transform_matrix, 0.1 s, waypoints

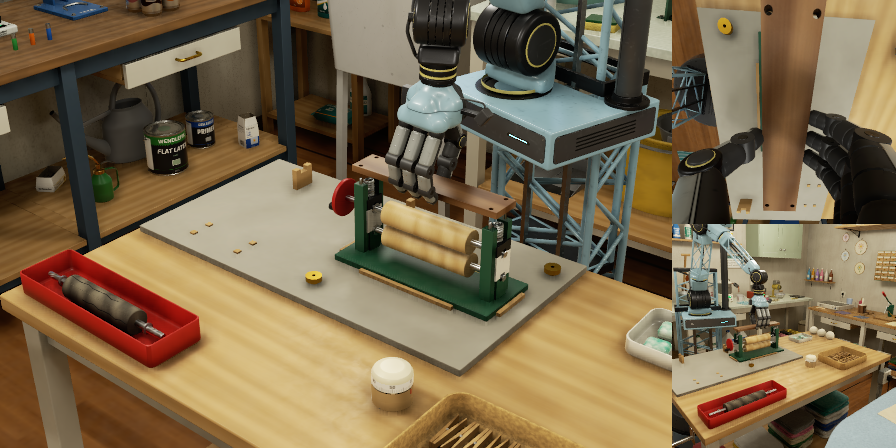R 497 284 202, 2 -4 -100, 96 29 1, 52, tips 0 -38 175, 30 37 178, 0 37 178, -30 37 178. Base. Camera 1444 1498 936, -47 -75 -47, -84 54 -2
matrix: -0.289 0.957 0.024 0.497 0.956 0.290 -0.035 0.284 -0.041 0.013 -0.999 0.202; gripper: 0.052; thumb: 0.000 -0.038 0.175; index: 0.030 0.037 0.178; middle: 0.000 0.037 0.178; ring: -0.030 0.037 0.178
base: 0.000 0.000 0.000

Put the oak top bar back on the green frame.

matrix: -0.291 0.957 0.024 0.497 0.956 0.291 -0.034 0.285 -0.040 0.013 -0.999 0.182; gripper: 0.037; thumb: 0.000 -0.014 0.169; index: 0.030 0.024 0.175; middle: 0.000 0.024 0.175; ring: -0.030 0.024 0.176
